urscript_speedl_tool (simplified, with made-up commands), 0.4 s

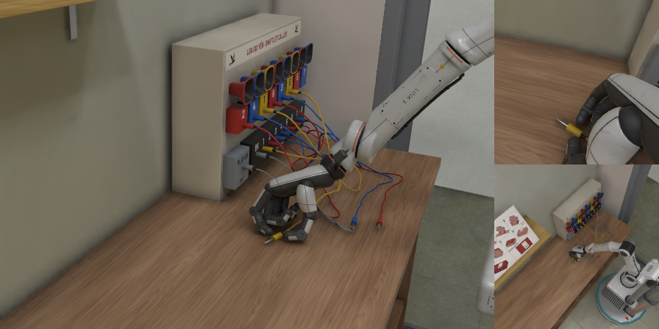R 97 685 1251, -20 88 -42, -91 -1 41, 11, tips 24 44 154, 25 90 156, 9 62 105, -14 57 94, -30 55 85. Base. Camera 684, 2 37 93, 100 -4 0

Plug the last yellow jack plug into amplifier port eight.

speedl(in_tool([0.000, 0.000, 0.000, 0.00, 0.00, 0.00]), a=5)
rq_move(246)
set_thumb([0.001, 0.012, 0.000])
set_index([0.001, -0.011, 0.001])
set_middle([0.000, 0.000, 0.000])
set_ring([0.000, 0.000, 0.000])
set_little([0.000, 0.000, 0.000])
set_base([0.000, 0.000, 0.000])
